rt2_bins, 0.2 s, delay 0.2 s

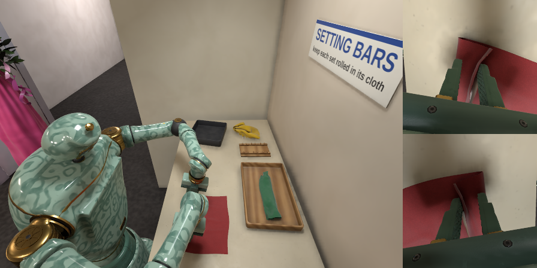R 458 -92 35, -24 0 -97, -97 4 24, 24. L 463 100 34, -25 0 -97, 97 -3 -25, 24. Base. Camera 582 -481 786, -8 82 -57, 100 5 -5

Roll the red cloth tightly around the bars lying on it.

0 129 128 128 128 121 128 200 130 128 128 128 121 128 200 128 128 128
